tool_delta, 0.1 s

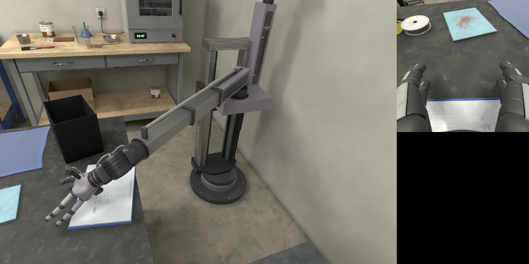R -418 670 524, -80 59 -13, -16 0 99, 126, tips 18 -74 147, 18 74 147, -18 74 147, -18 -74 147. Camera 1489, 4 56 83, 100 -7 0

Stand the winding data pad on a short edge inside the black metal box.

R497500502500498500500
